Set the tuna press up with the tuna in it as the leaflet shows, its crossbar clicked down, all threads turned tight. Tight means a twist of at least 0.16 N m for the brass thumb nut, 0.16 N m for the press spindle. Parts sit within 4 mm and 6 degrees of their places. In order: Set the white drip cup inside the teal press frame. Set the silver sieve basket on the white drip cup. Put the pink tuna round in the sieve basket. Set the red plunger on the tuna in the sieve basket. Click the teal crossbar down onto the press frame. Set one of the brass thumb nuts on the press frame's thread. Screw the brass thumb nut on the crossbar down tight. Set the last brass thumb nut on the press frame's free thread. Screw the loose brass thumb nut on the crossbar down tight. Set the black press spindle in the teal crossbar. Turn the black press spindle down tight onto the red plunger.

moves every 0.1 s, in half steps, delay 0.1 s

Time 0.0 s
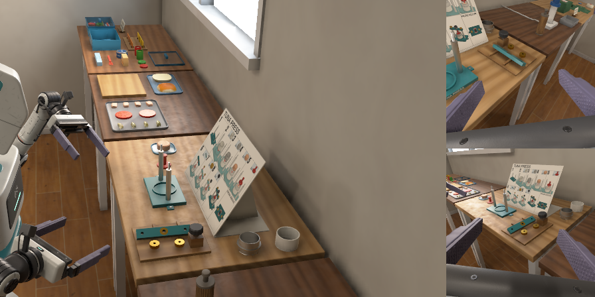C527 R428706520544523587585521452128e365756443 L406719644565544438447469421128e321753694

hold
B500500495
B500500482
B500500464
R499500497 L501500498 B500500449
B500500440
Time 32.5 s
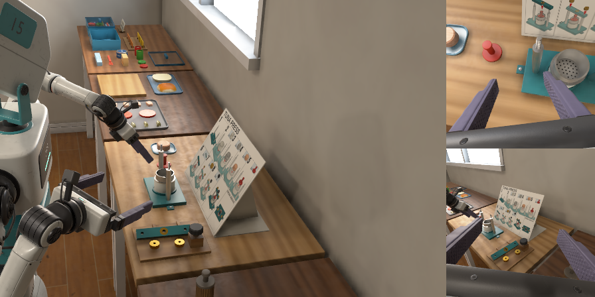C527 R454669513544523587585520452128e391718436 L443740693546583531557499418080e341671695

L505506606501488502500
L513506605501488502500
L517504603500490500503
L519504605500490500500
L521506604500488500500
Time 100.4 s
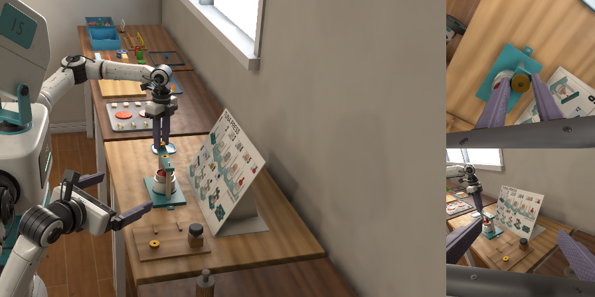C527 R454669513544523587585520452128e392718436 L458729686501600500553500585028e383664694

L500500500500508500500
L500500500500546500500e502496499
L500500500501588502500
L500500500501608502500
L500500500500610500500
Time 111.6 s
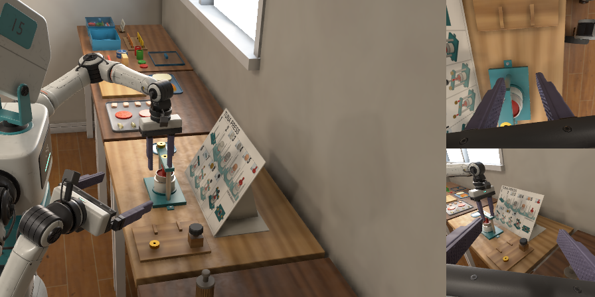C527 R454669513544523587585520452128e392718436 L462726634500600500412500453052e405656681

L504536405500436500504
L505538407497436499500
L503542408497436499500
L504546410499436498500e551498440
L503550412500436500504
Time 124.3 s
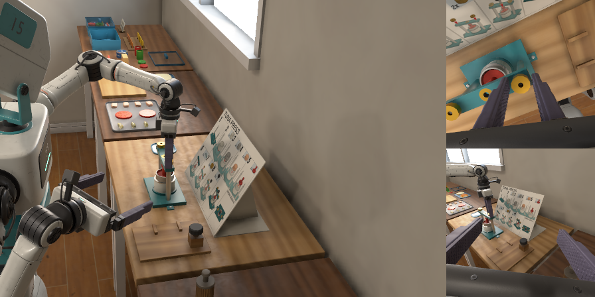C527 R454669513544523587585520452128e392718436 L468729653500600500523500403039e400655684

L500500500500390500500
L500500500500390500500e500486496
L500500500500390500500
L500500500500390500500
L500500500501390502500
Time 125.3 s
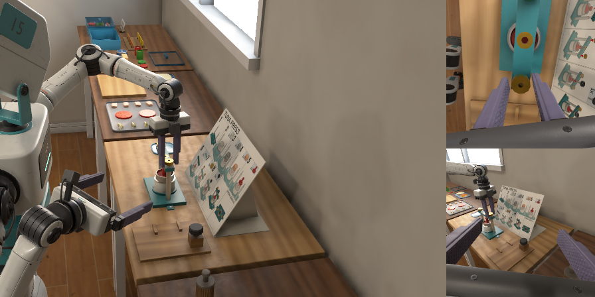C527 R454669513544523587585520452128e392718436 L468729653500600500578500563039e400650682

hold
L500500500500500500461
hold
hold
hold
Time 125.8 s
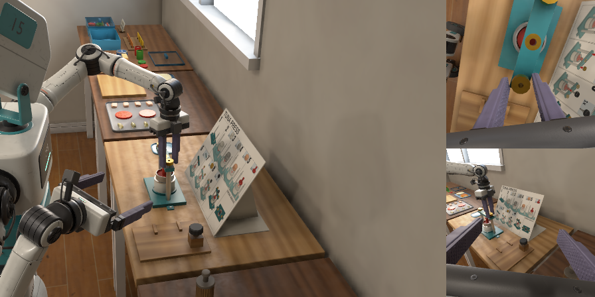C527 R454669513544523587585520452128e392718436 L468729653500600500575500566029e400650682

L500500500500508500500
L500500500500546500500
L500500500500588500500e501506502
L500500500500608500500
L500500500500610500500
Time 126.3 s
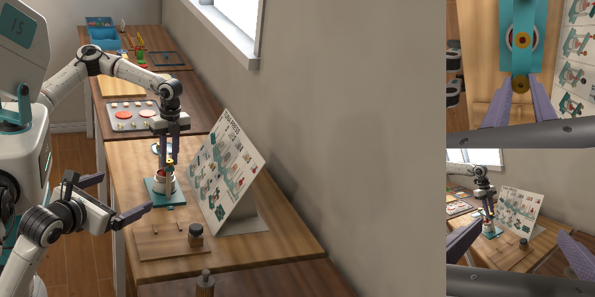C527 R454669513544523587585520452128e392718436 L468729653500600500596500527028e400652683

L500500500500610500500
L500500500500610500500e500510504
L500500500500610500500
L500500500500610500500
L500500500500612500500e499506503
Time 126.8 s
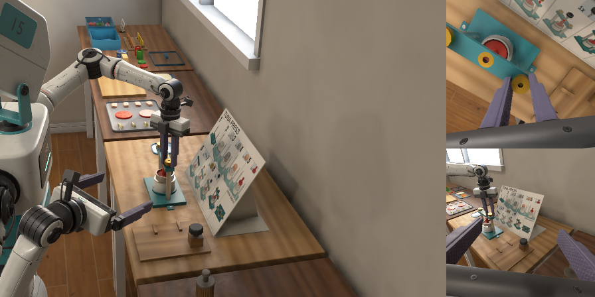C527 R454669513544523587585520452128e392718436 L468729653500600500572500430028e400655684

L500500500499612498500
L500500500500610500500
L500500500500610500500
L500500500499610498500e497504503
L498500501500610500500
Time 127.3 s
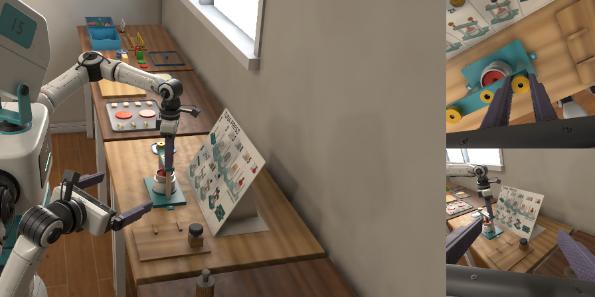C527 R454669513544523587585520452128e392718437 L468729653500600500475500403028e400657685

L498500501500612500500
L500500500498612501500
L500500500500610500500e499508503
L500500500499610498500
L500500500498610501500
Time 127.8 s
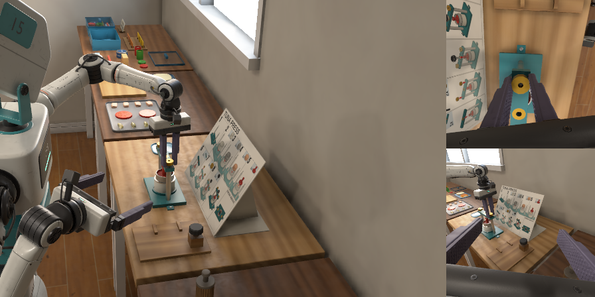C527 R454669513544523587585521452128e392718437 L468729653500600500404500473028e400660685

L500500500500610500500e500502500
L500500500500610500500
L500500500500612500500
L500500500500612500500
L500500500500610500500e500500500
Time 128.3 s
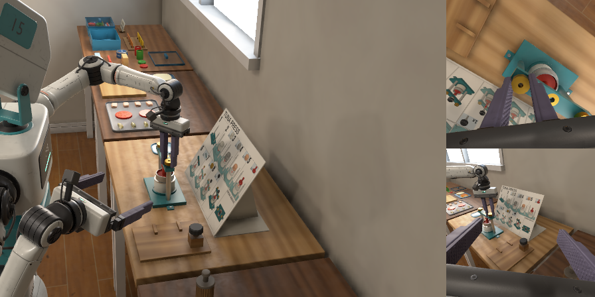C527 R454669513544523587585521452128e392718436 L468729653500600500428500570028e400662686

L500500500500610500500
L500500500500604500511
L500500500500564500500
L500500500500522500500
hold
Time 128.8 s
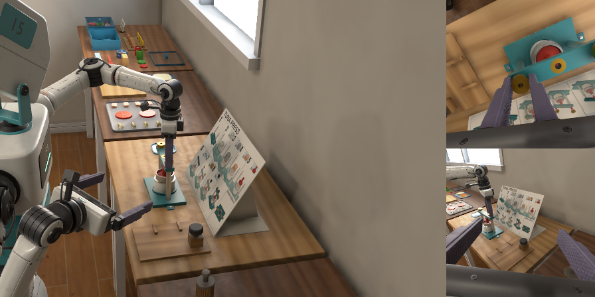C527 R454669513544523587585520452128e392718436 L468729653500600500501500600028e400662686

hold
hold
hold
hold
L500500500500454500500
L500500500500408500500
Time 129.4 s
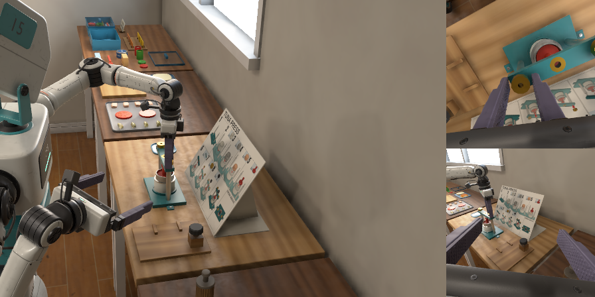C527 R454669513544523587585520452128e392718436 L468729653500600500487500599039e400662686

L500500500500390500500e497490499
L500500500500390500500
L500500500500390500500
L500500500498390501500
L500500500500390500500e499490498
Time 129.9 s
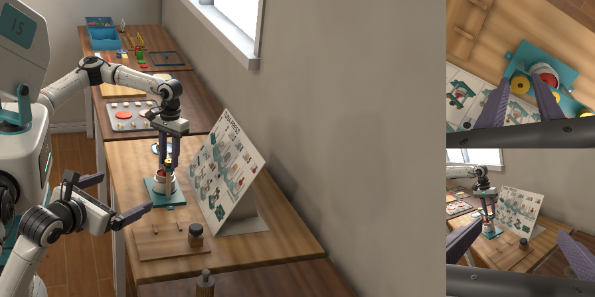C527 R454669513544523587585521452128e392718436 L468729653500600500408500539039e400661686

L500500500500388500500
L499500498500390500500
L500500500500390500500e499492498
L500500500500390500500
L500500500500390500500
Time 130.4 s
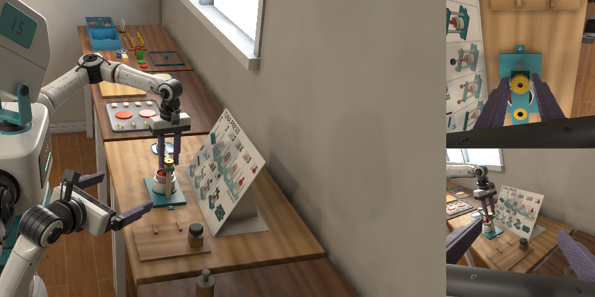C527 R454669513544523587585520452128e392718436 L468729653500600500420500440039e400658685

L500500500500390500500e499492498
L500500500500388500500
L500500500500388500500
L500500500500390500500e498488496
L500500500500390500500
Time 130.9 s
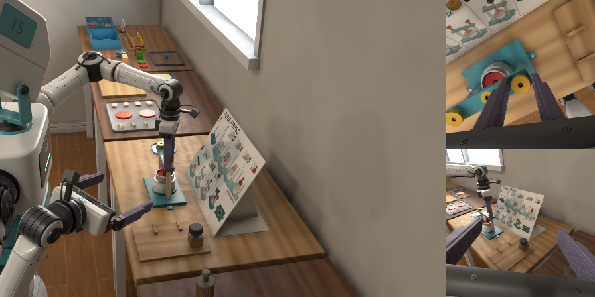C527 R454669513544523587585520452128e392718436 L468729653500600500512500401039e400656685

L500500500500390500500
L500500500500390500500
L500500500500390500500e500486496
L500500500500390500500
L500498500500390500500
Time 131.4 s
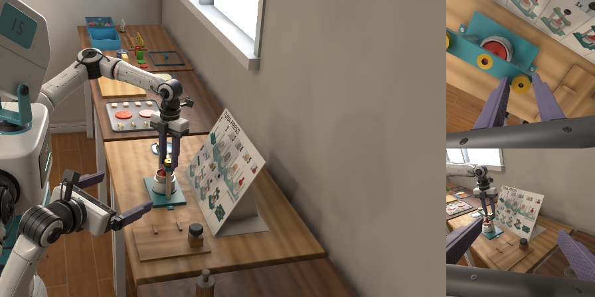C527 R454669513544523587585520452128e392718437 L468729653500600500592500461039e400653684

L500500500500390500500
L500500500500390500500e501484493
L500500500498388501500
L500500500498396501500
L500500500501436502500
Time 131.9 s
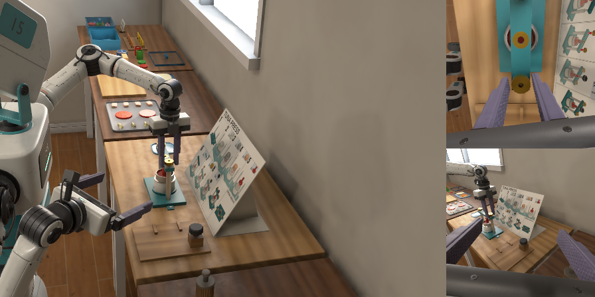C527 R454669513544523587585520452128e392718437 L468729653500600499581500558039e399651683

hold
L500500500500498500500
L500500500500500500461
hold
L500500500
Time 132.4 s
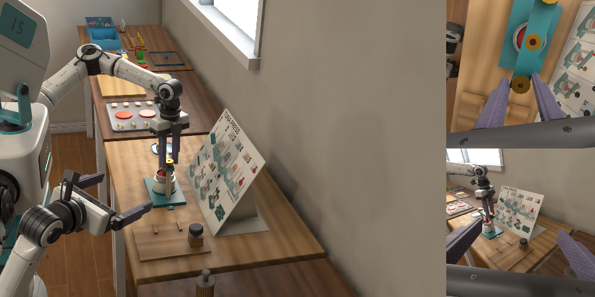C527 R454669513544523587585520452128e392718437 L468729653500600500575500566032e400650682

hold
L500500500500508500500
L500500500500546500500
L500500500500588500500
L500502500500608500500e496510506
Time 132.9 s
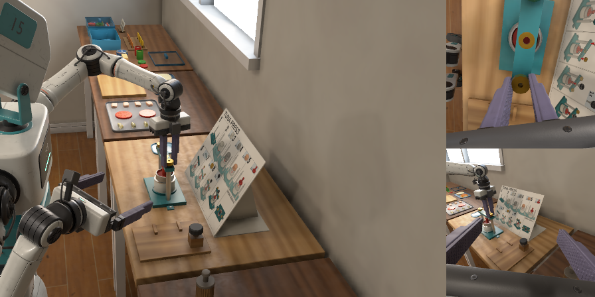C527 R454669513544523587585520452128e392718437 L468729653500600500593500537028e400652683

L500502500499610498500
L500502500500610500500
L500502500500610500500e499506503
L500502500499610498500
L500502500500610500500
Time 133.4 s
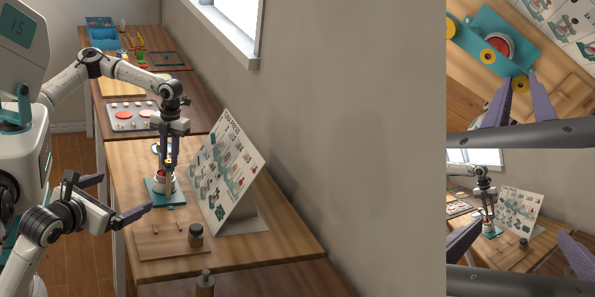C527 R454669513544523587585520452128e392718436 L468729653500600500579500438028e400654684

L500502500500612500500
L500502500497612499500
L500502500498610501500e499506503
L500502500500610500500
L500502500500610500500
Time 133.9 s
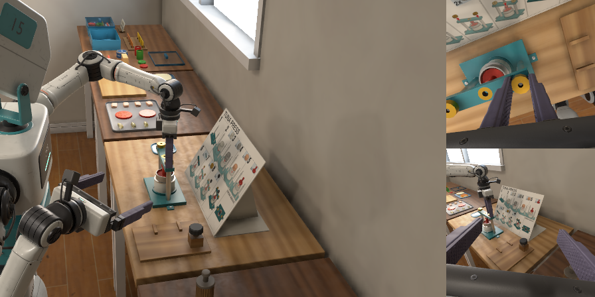C527 R454669513544523587585520452128e392718436 L468729653500600500486500401028e400657685

L500502500498610501500
L500502500498610501500e499506503
L500502500500612500500
L500502500500612500500
L500502500498610501500
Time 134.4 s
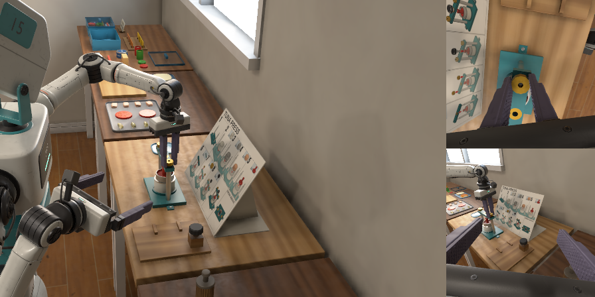C527 R454669513544523587585520452128e392718437 L468729653500600500407500463028e400659685

L500502500500610500500e497506503
L500502500500610500500
L500502500500610500500
L500502500500612500500
L500502500500612500500e500502500
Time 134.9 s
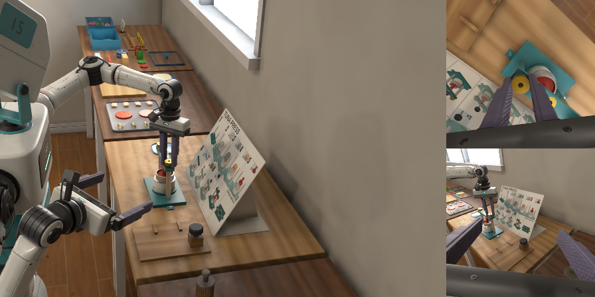C527 R454669513544523587585520452128e391718437 L468729653500600500421500562028e400661686

L500502500500610500500
L500502500500610500500
L500502500500604500511
L500502500500564500500
L500502500500522500500
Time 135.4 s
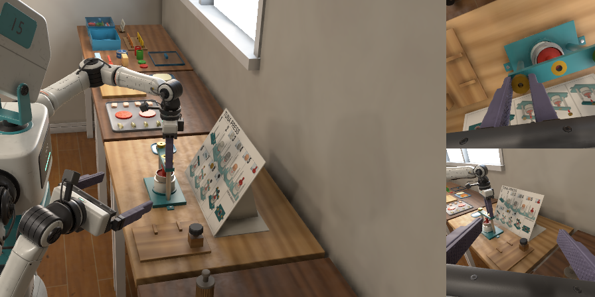C527 R454669513544523587585520452128e392718437 L468729653500600500499500600028e401663686

hold
hold
L500498500
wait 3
L500500500500454500500e497490499
L500500500500408500500
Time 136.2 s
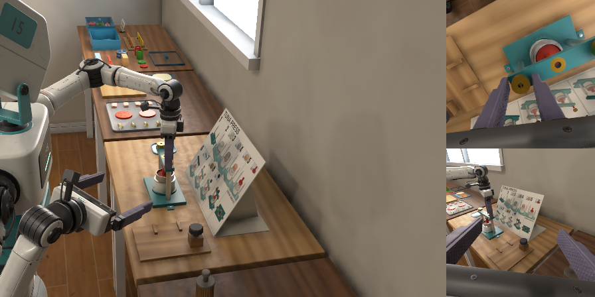C527 R454669513544523587585520452128e392718436 L468729653500600500496500600039e400662686

L500500500500392500500
L500500500500390500500
L500500500500388500500e499492498
L500500500500388500500
L500500500500390500500
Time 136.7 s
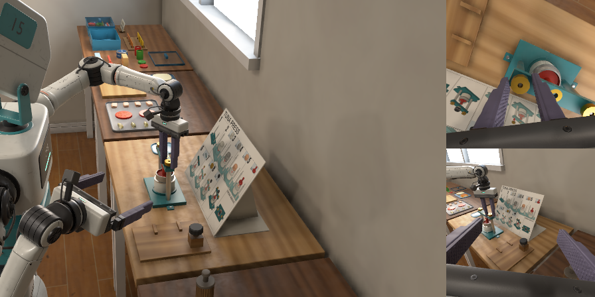C527 R454669513544523587585520452128e392718436 L468729653500600500412500548039e400660686

L500500500498390501500e499490498
L500500500498390501500
L500500500500390500500
L500500500500390500500
L500500500500390500500
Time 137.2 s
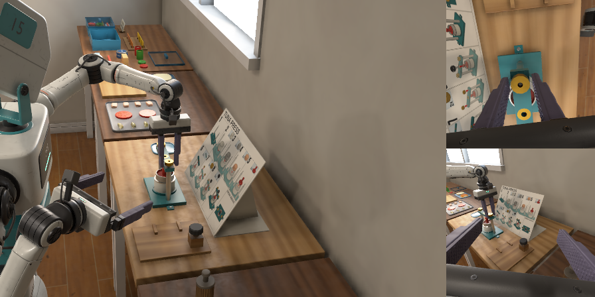C527 R454669513544523587585520452128e392718436 L468729653500600500414500449039e400659685

L500500500500390500500e500486496
L500500500500390500500
L500500500500388500500
L500500500500388500500
L500500500501390502500
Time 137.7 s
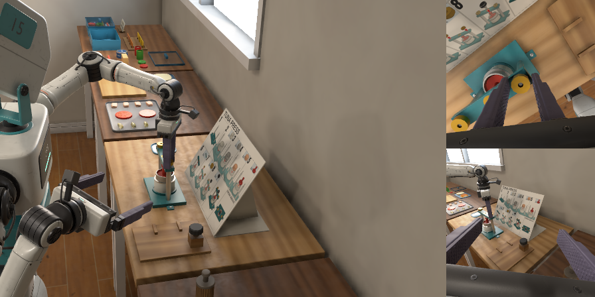C527 R454669513544523587585521452128e392718436 L468729653500600499502499400039e400657685

L500500500501390502500e500486496
L500500500500390500500
L500500500500390500500
L500500500500390500500
L500500500500390500500e501484493
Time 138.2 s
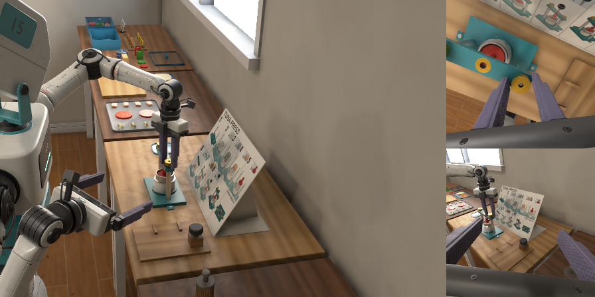C527 R454669513544523587585520452128e392718437 L468729653500600499587500451039e400654684

L500500500500390500500
L500498500500390500500
L500500500501390502500
L500500500501396502500
L500500500500436500500
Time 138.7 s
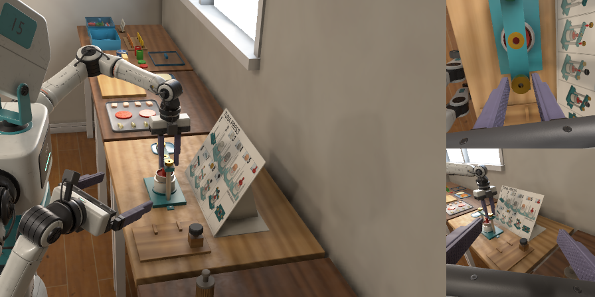C527 R454669513544523587585520452128e392718436 L468729653500600500586500550039e400651683

L500500500500478500500
hold
L500500500500500500461
hold
hold
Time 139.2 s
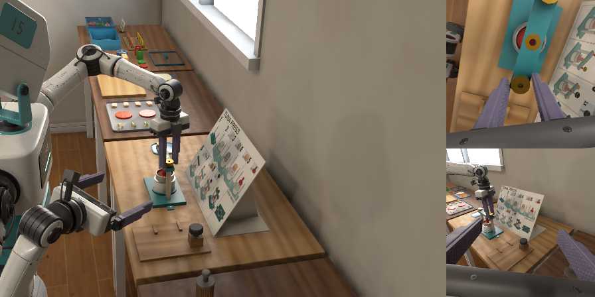C527 R454669513544523587585520452128e392718436 L468729653500600500575500566038e400651683

hold
L500500500500508500500
L500500500500546500500
L500500500500588500500e501504502
L500500500500606500500
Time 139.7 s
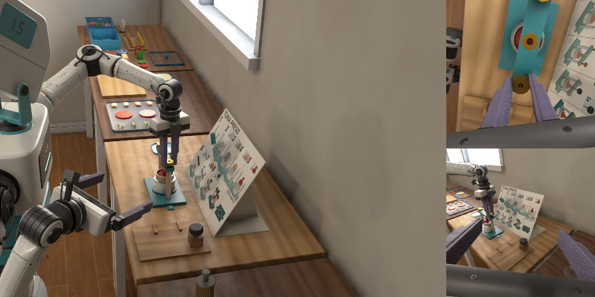C527 R454669513544523587585520452128e392718436 L468729653500600500589500546028e400651683

L500500500500610500500
L500500500500612500500
L500500500500610500500
L499500498500610500500e499506503
L499500498500610500500
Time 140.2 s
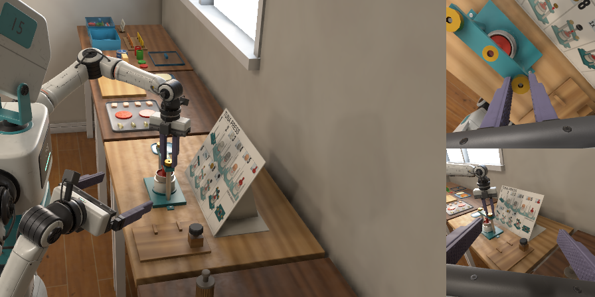C527 R454669513544523587585521452128e392718437 L468729653500600500585500447028e400655684

L499500498500612500500
L498500501500612500500
L498500501500610500500e499506503
L498500501500610500500
L498500501500610500500
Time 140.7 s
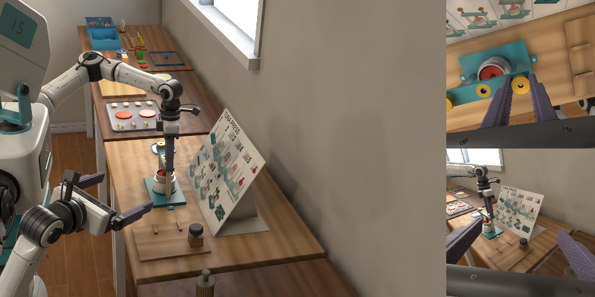C527 R454669513544523587585521452128e392718437 L468729653500600500496500400028e400657685

L498500501500610500500
L498500501500610500500e497506503
L498500501500610500500
L498500501500612500500
L498500501500612500500e502502499
